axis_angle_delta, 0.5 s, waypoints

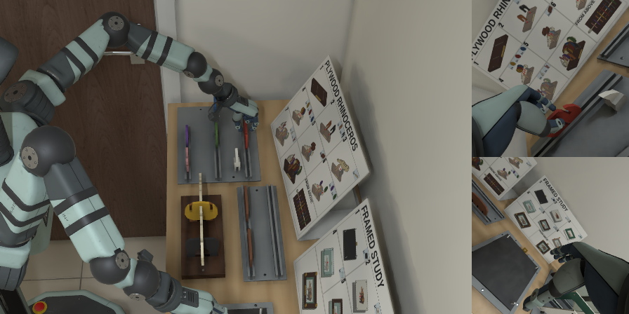R 454 -307 258, 0 0 -100, 100 0 0, 81, tips 13 -10 103, 18 89 104, 3 90 105, -11 90 102. L 610 376 70, 1 -1 -100, -100 0 -1, 10, tips 13 -23 104, 13 -55 105, 5 -37 63, -8 -34 56. Base. Camera 473 -968 1522, 5 65 -76, 100 -7 1

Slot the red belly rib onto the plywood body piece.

right position: 0.0 0.0 0.0; rotation: 0.65 -0.76 -0.02 0.1
left position: 0.0 0.0 0.0; rotation: 1.00 0.07 0.00 0.4; gripper: 0.2; thumb: 0.0 -0.5 0.0; index: 0.0 0.5 0.0; middle: 0.0 0.0 -0.1; ring: 0.0 0.0 0.0
base: 0.0 0.0 0.0
